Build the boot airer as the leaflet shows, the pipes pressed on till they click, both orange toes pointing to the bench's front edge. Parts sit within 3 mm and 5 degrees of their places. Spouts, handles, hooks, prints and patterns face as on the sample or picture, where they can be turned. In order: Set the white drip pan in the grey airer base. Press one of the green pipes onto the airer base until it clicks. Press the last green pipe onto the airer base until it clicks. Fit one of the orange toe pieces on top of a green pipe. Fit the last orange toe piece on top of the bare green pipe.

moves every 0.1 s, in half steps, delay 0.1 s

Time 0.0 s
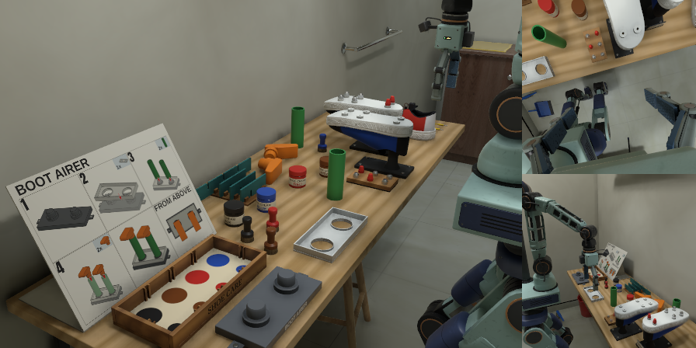C524 R622588593500600501553500585138e638483514

hold
B505500500
B518500500
B532500500
B538500500
B532500500
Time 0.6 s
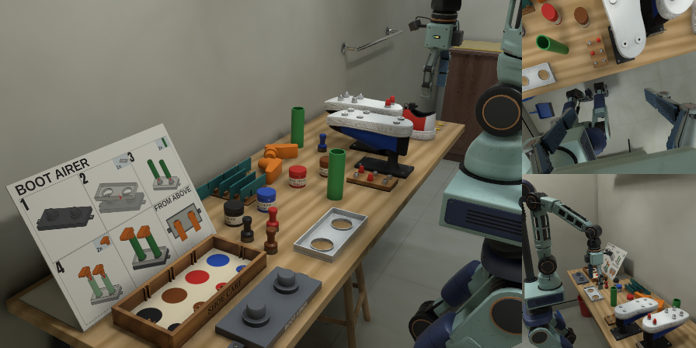C524 R614588598500600501553500585138e633483517

B517500500
hold
hold
hold
hold
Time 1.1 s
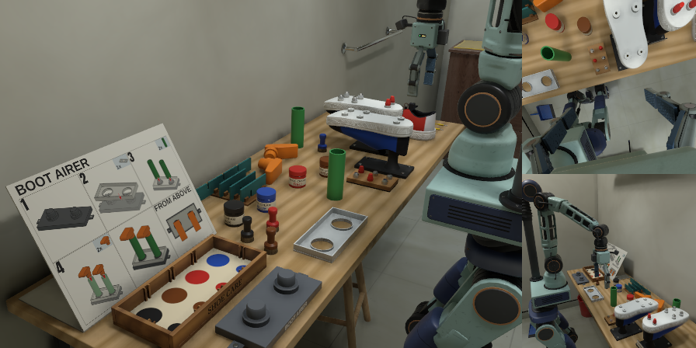C524 R608587602500600501553500585138e625483522

hold
R482510500500508500500
R459522498500518500500
R436536496500526500500
R423542496500532500486
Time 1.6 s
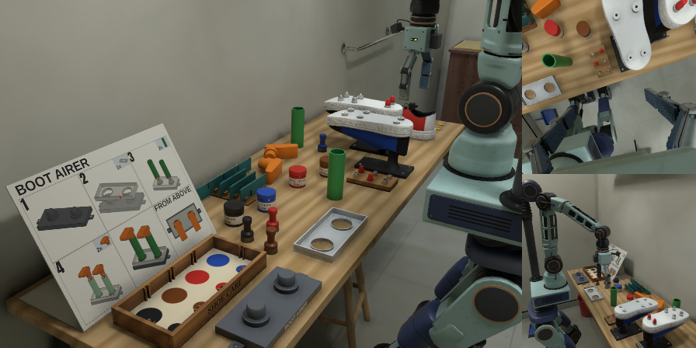C524 R602591602500600500561500579138e623483523

R413548489500536500500
R408548482500538500500
R411546471501538501500
R411546461501538501500
R417542452500538503500
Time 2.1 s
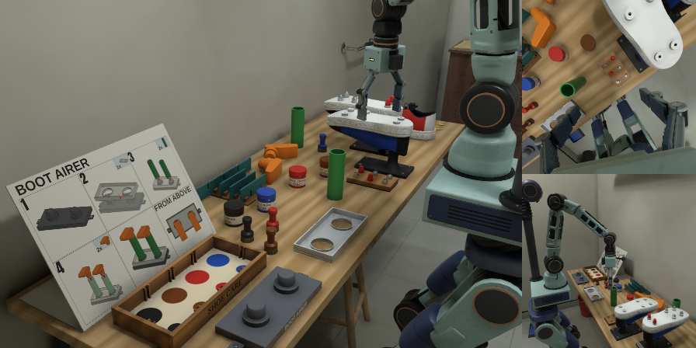C524 R579604596501600500584499554124e610484530

R421540448500538503500
R425540440499538501500
R430542434499538501500
R437540430501540501500
R443540422501538501500
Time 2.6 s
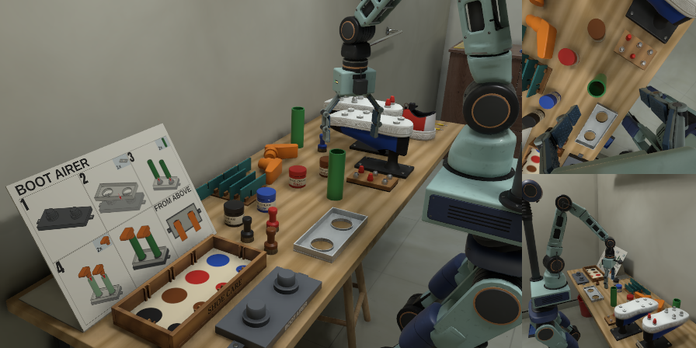C524 R557616581501600500598499520124e600486530

R447540418500538503500
R456540415499540501500
R466540413499540501500
R472544408499538501500
R481546408499538501500e467510465
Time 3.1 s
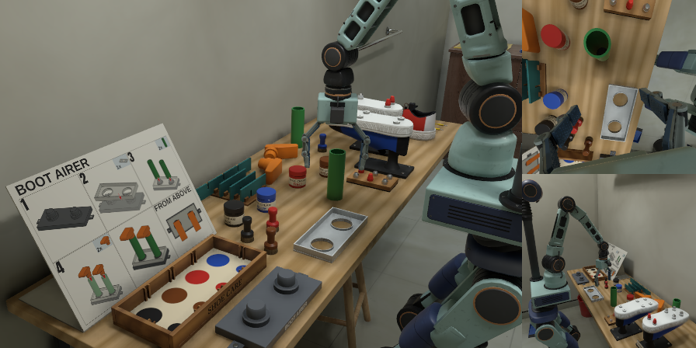C524 R545627557500600501599500483124e591488525

R489548407499538501500
R497550414499538501500
R502554423499534501500
R501552448500524500500
R500544470500514500500
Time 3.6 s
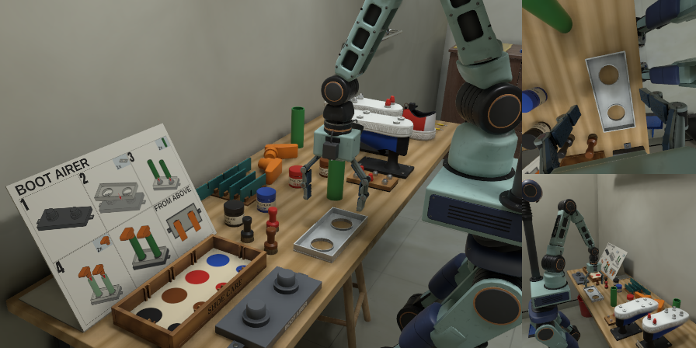C524 R543641535500600501587500452124e580492516

R501526487499506501500
hold
hold
hold
R499518499
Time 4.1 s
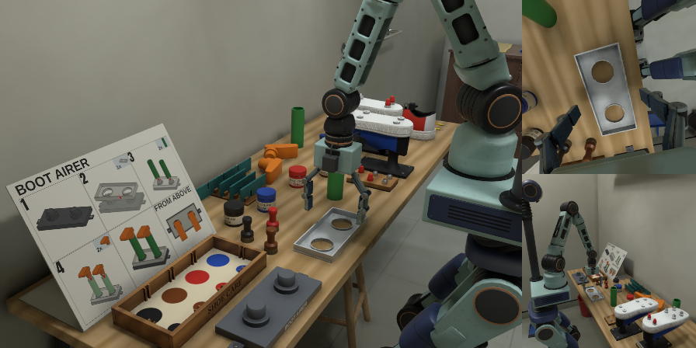C524 R543646532500600500585501448124e575495515

R499536499
R499544499
R499540499
R500532500
R500522500499500501469
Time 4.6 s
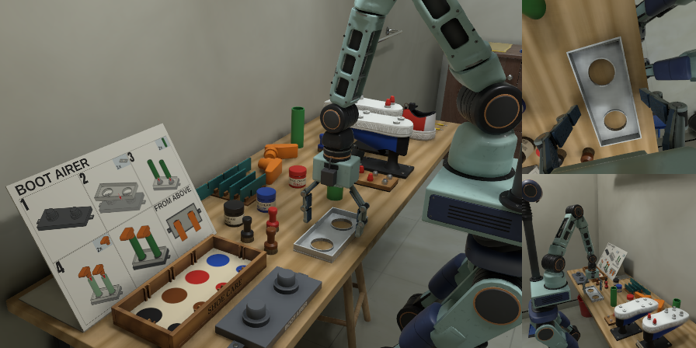C524 R543655532500600500585500448124e567500518

R501510499
R500504500
hold
hold
hold
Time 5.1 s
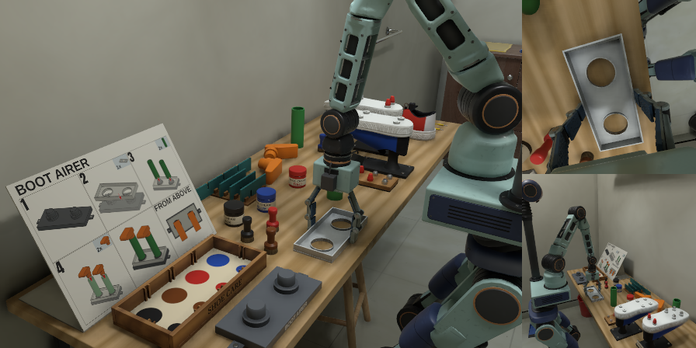C524 R543657532499600500585501448100e564502521

hold
hold
R499476499
R494452492
R483432477
R471426460
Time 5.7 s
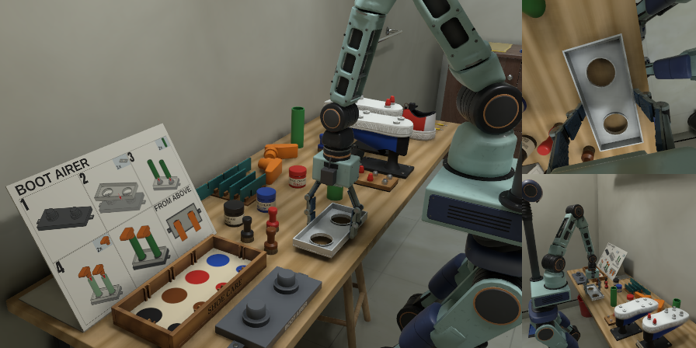C524 R542652531499600500585501448099e569499517

R454432440
R444448425
R439464416
R440474408
R442486403
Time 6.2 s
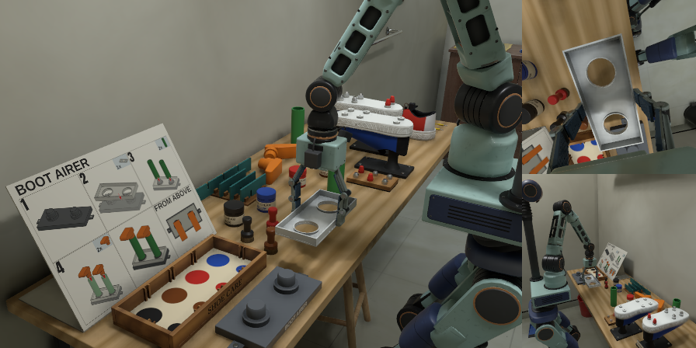C524 R530636514500600500585500448099e580494502

R446496401
R448500399
R451500399
R453500399
R455500398
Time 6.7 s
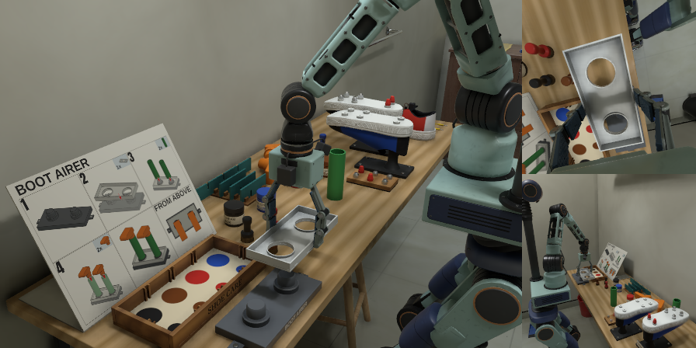C524 R515634487500600500585500448099e576500489

R458504400
R463510410
R475526438
R487536467
R495526488
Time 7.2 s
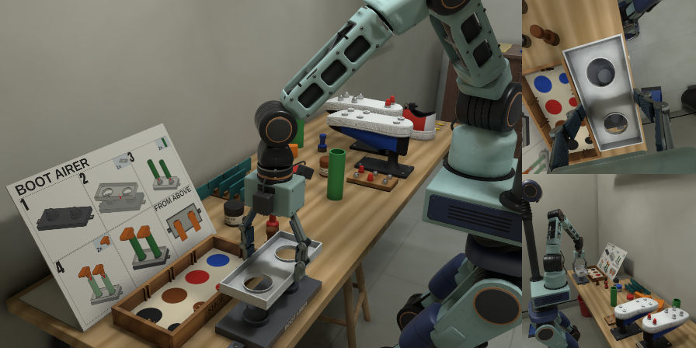C524 R505637463500600500585500448099e571510476

hold
hold
R499498501
R500502500
R500512500
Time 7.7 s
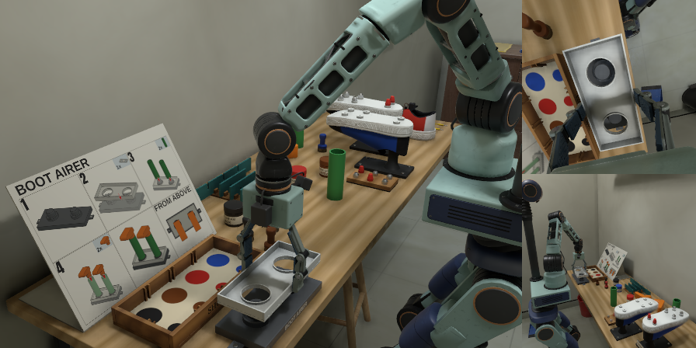C524 R504641461499600499585500448099e570512475

R501522499
R500528497497500500500
R499530499
R499526501
R500520500
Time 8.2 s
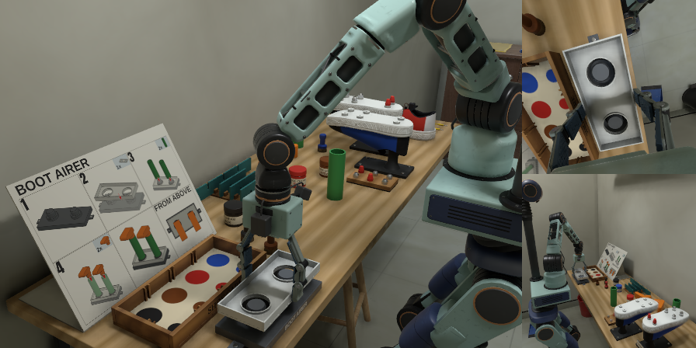C524 R504647461499600498585500448099e567515475

R500518500
R500518500
R500514500
R500510500
R500506500
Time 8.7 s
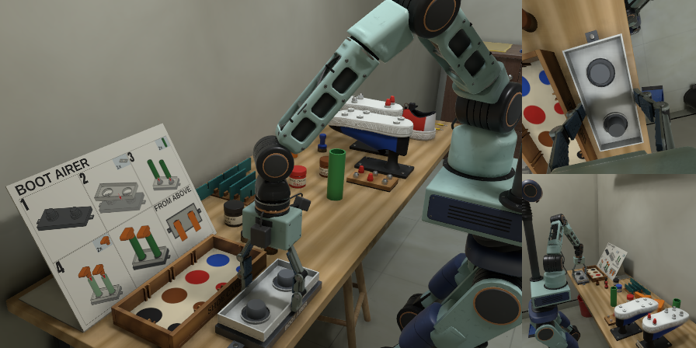C524 R504652461499600498585500448099e564518474

hold
hold
hold
R500500500500498500519
hold
hold
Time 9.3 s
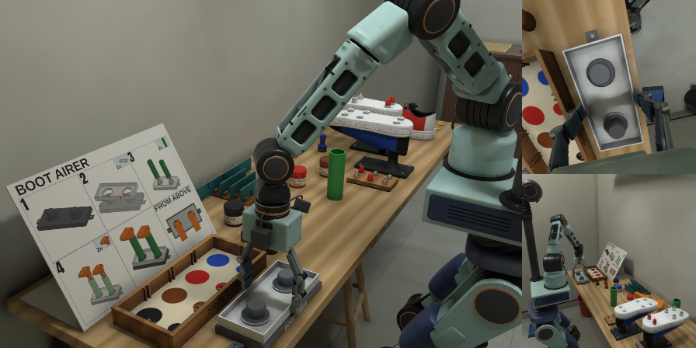C524 R504653461499600499586500448100e564519473

R500498500
hold
hold
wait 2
R500492500
R500478500
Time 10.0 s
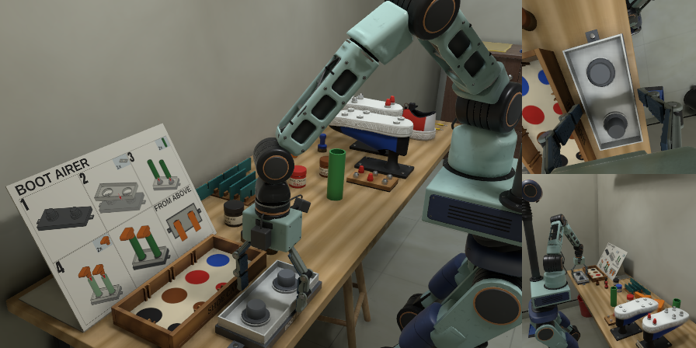C524 R504652461499600499586500448118e564518473

R501460501
R501444501
R501450501
R500476500
hold
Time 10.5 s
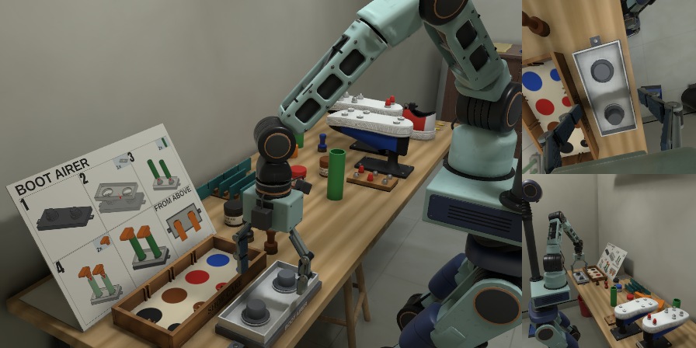C524 R504642461499600498586500448118e569513476

R500502500
hold
R503492508500502500500
R508478521501502499500
R515470543504502496500
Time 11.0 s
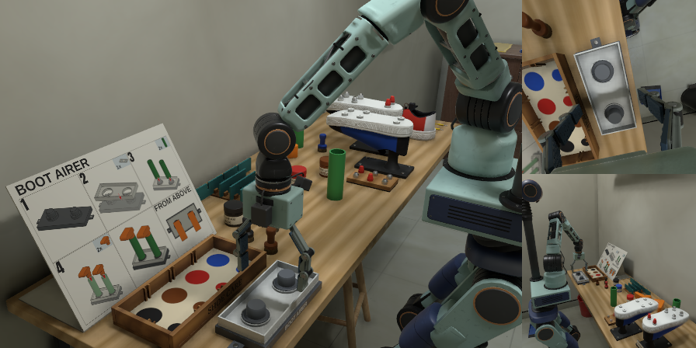C524 R504641462499600499585500448118e569512476

R522470571507504493500
R528474592508506491460
R531476600509508490460
R532476602511508491460
R534476603511506491465
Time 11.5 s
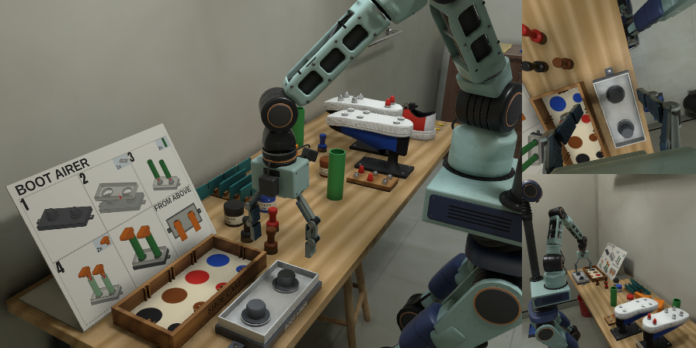C524 R511633481505600504583498444111e573505483

R534476606512506489500
R533478604512506489500
R532478602512508489500
R534478603512508489500
R533478604511506491500
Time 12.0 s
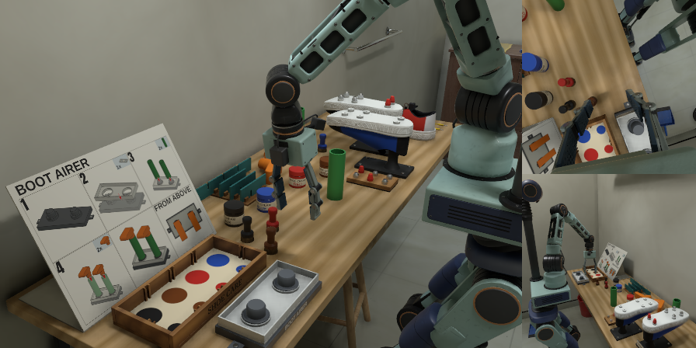C524 R520627510515598513579497439076e575500491

R532478602511506491500
R534478603514506491500
R532478602514506491500
R532476602511506491500
R533476604512506492500
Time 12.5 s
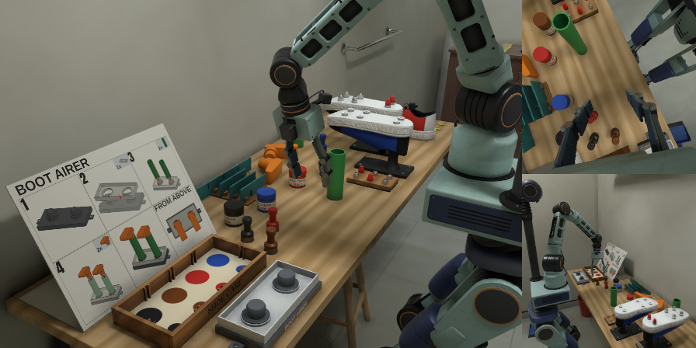C524 R529620538524595522575497434076e576497498

R533478604512506492500
R532478602514506491500
R534482600514506491500
R535490596512506492500
R531502582511504494500e472518510
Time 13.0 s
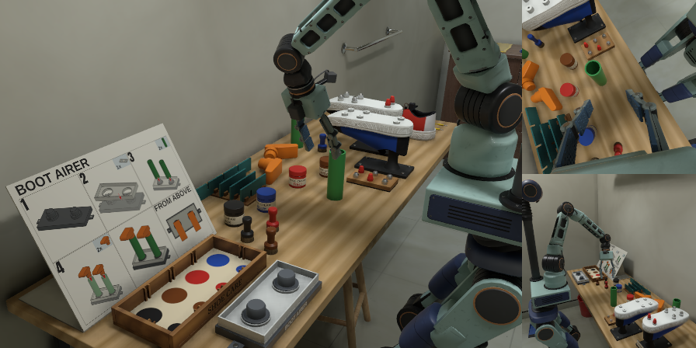C524 R539614566532590530570498429076e572498504

R523516555e472518504
R516520530504502498500e479514503
hold
hold
hold
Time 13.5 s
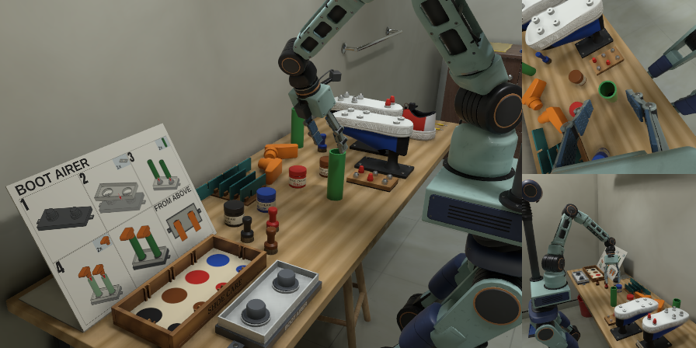C524 R545617580536587533568500427076e567501507

R500500500
R506516505
R516540515
R525558523
R527562527
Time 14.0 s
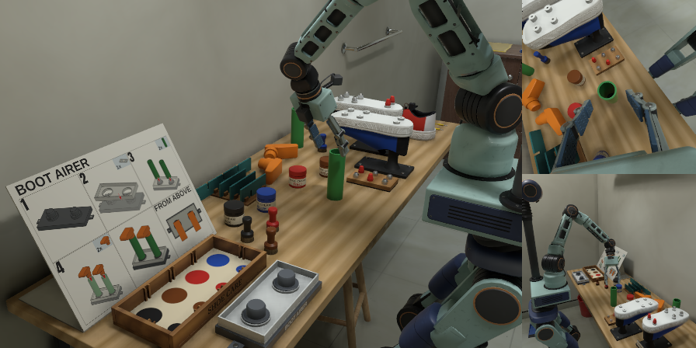C524 R546621581536587534568500427076e565503507

R525560523501500501500
R521552519
R516540515
R511528512
R506516508500498500460
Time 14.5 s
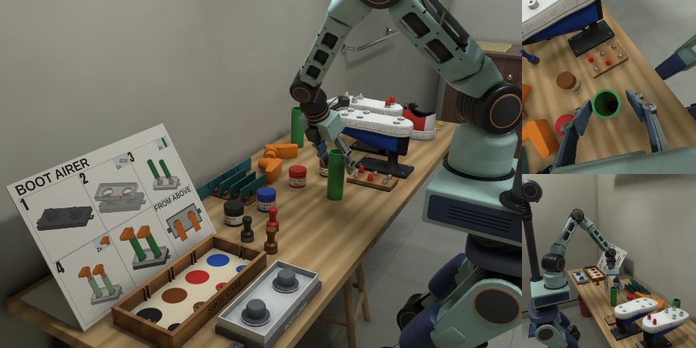C524 R552636587536587534568500427076e556510511

R504508504500498500460
R501502501500500500460
R500500500500500500468
hold
hold
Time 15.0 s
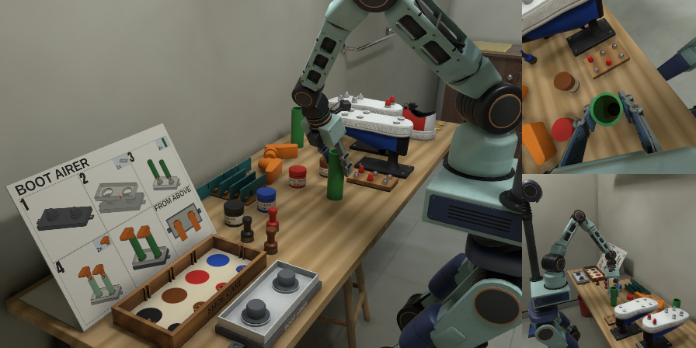C524 R554638588536587535569500427044e555512512

hold
hold
R498478496
R497456489
R491438474499496501500
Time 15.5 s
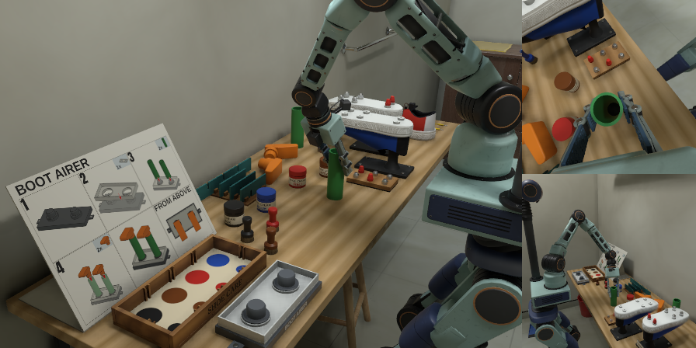C524 R553637588536587535569500427043e556510512

R482432457499490501500
R474438433500488500500
R467452417499486499500
R462466407499484499500
R459476404497484500500
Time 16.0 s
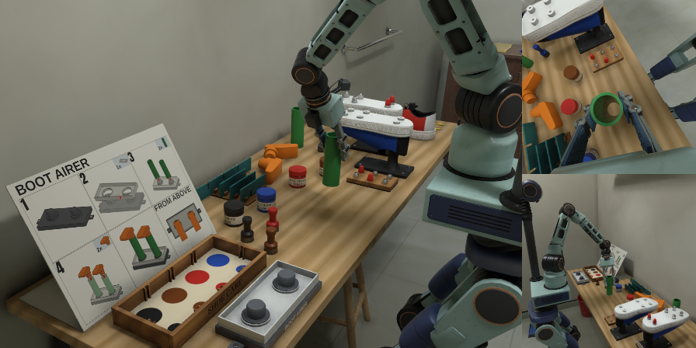C524 R548621573532587537575501434043e571499502

R459484402497484500500
R461490403499484501500
R461494403499484501500
R459496402497484500500
R459500402499484499500
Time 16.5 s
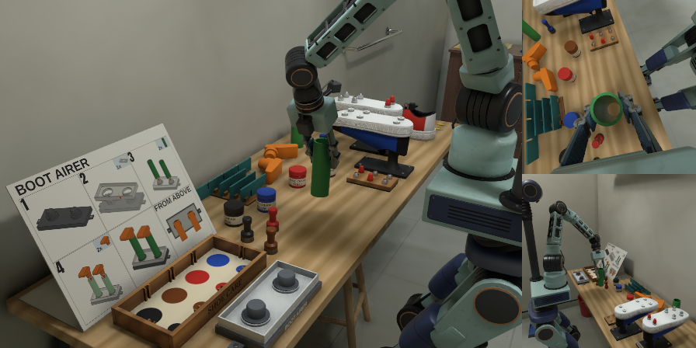C524 R537616547525588541585501447043e580496493

R459500402500484500500
R459500399499484501500
R458500400499484501500
R459500402500484500500
R459500402500484500500
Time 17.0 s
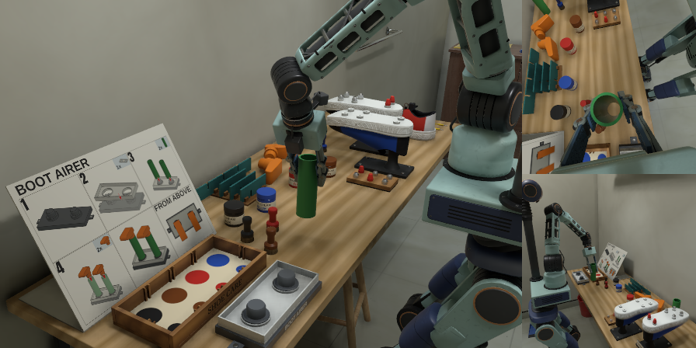C524 R525616519518588544592501460043e582500483

R459500402499484501500
R459500402499484501500
R461500403500484500500
R459500402500484500500
R459500402500484500500
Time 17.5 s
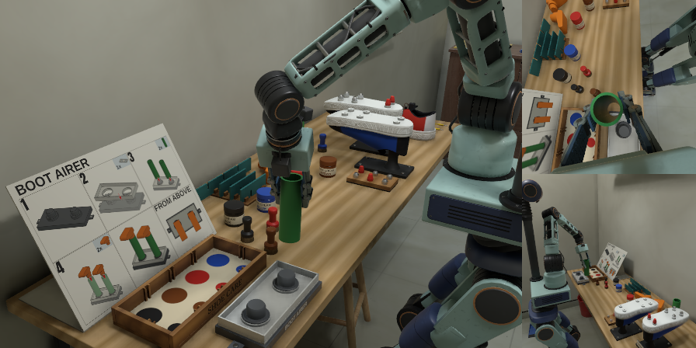C524 R514616492511588546597501475043e579507472

R459500402500484500500
R459500402503484500500
R461502403503484500500
R462508407501484501500
R466516418500486500500
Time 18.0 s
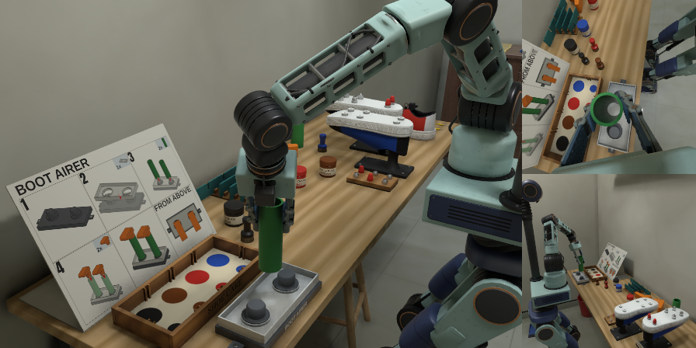C524 R503616465505587549599500489043e574520462

R476526440500490500500
R484534467500494500500
R492522488
hold
R501500501499500501500
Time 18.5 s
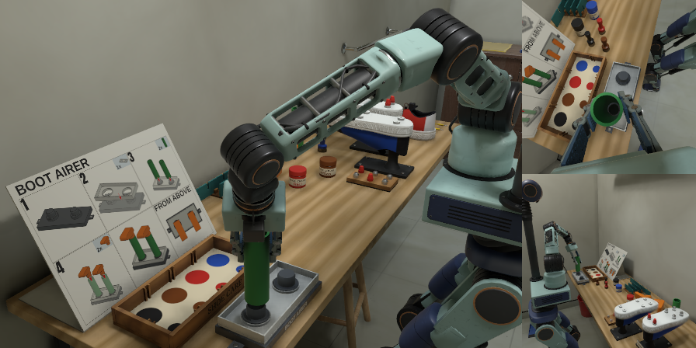C524 R497622451501586551600500498043e569533456

R501500501
hold
hold
R499506499
R499514499
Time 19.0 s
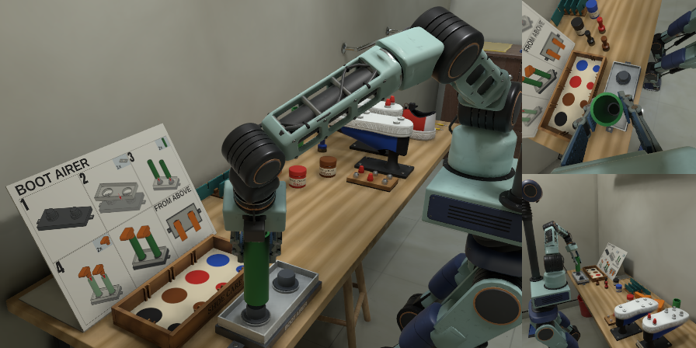C524 R497622451501587550600501498043e569532456

R500518500
R499516501
R500516500
R500516500
R500510500
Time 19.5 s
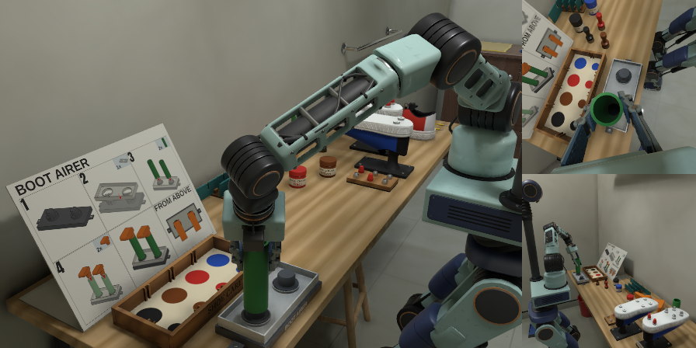C524 R497627451501587550600500498043e568534456

hold
R500500500
hold
R500502500
R500510500
R500518500
R501524501
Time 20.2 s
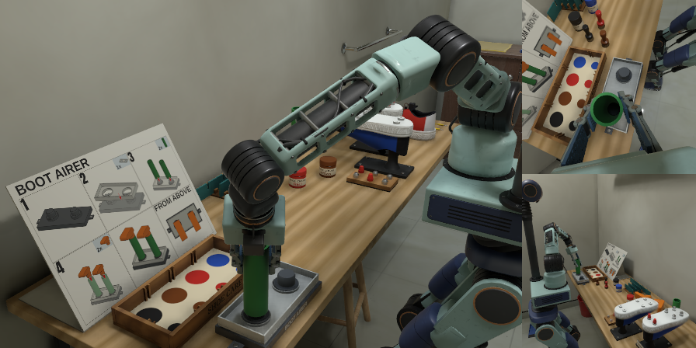C524 R497629451501587550600501498043e568535455

R503526503501500499500
R504532501503500497500
R506540503
R506542503
hold
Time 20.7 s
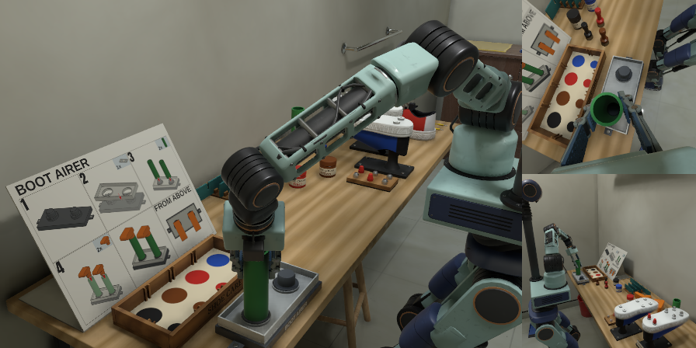C524 R497631451501587550600500498043e567537455

hold
R504530501
R503518500501500499500
R501506501500500500500
R500496500499500501500
R499494499
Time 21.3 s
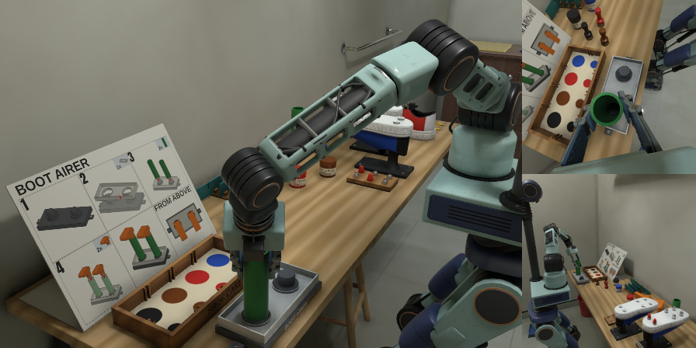C524 R497631451501587550600500498043e568536455

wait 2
R499496499499500501525
R499500499
hold
R501500499
R501480487
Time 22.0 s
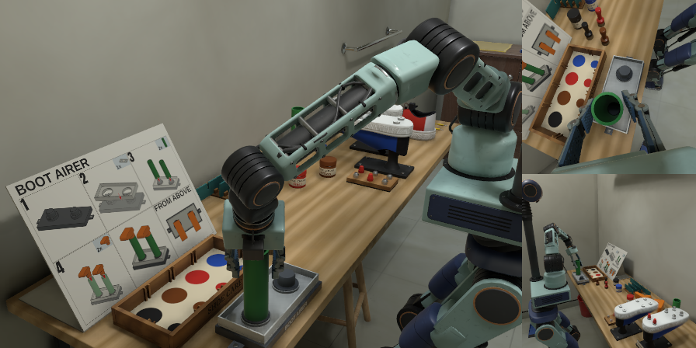C524 R497631451500587550600501498066e568536455

R501456474
R501430460
R500420455
R501446469
R501484490
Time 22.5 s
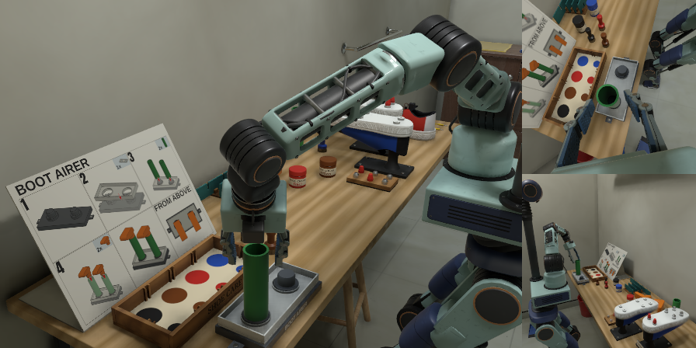C524 R497617443500587549600501498068e568535455

hold
hold
R500500500
hold
R500490497
R501470493
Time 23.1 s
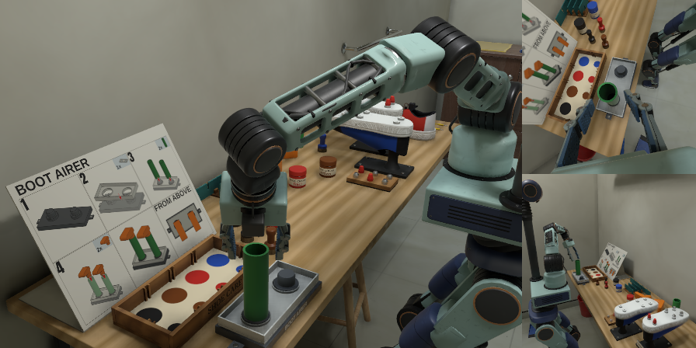C524 R497614442500587550600501498068e568535455

R505460515
R511464553500498500500
R515478586
R518492600500496500500
R517500607501496499508
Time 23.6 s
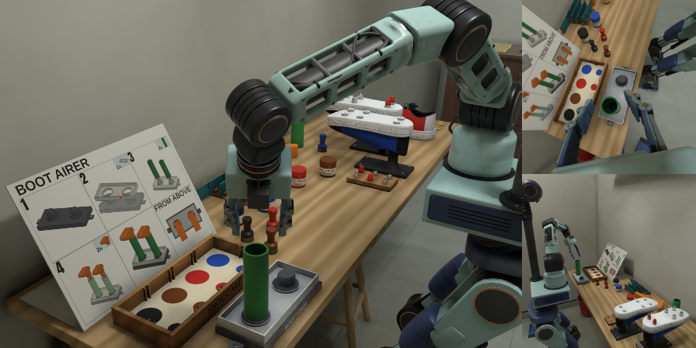C524 R499607451500587549600501499068e573524460

R517500607
R517502610500498500500
R517502610500496500500
R517500607501496499500
R517502607501496499500
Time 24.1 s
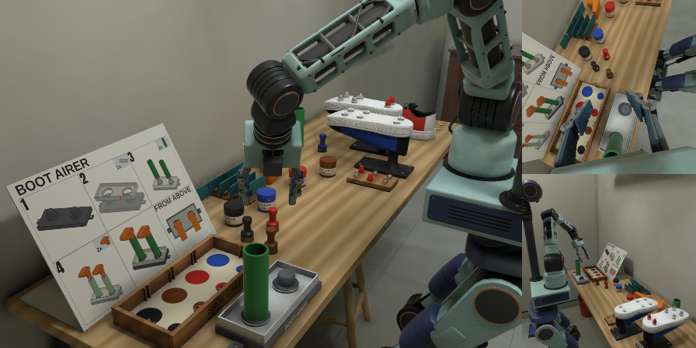C524 R504607481498587549600501502076e580507471

R516502608
R517502610500498500500
R517502607500496500500
R517502607
R517502607501498499500
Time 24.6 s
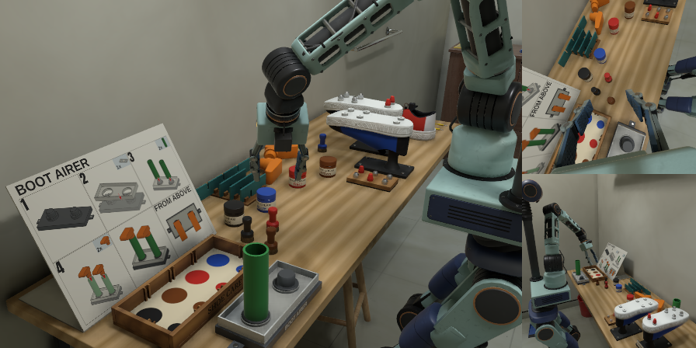C524 R508608511497587549600501505076e584498484

R516502608501496499500
R516502608e505486531
R517502610501498501500
R517502607501496501500
R516502605
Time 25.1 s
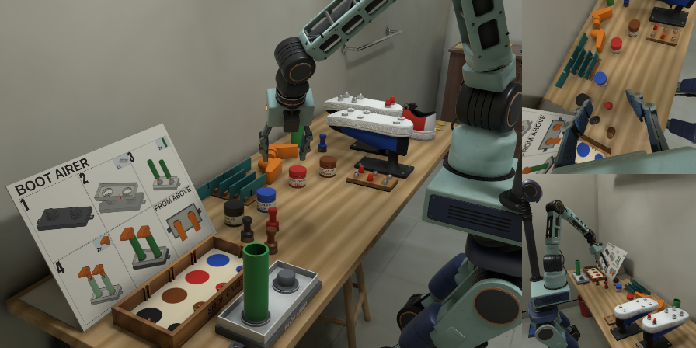C524 R513608540496587549600500508076e585494494

R516502605500498500500
R517502607500496500500
R516500608
R516500608501496501500
R516502605
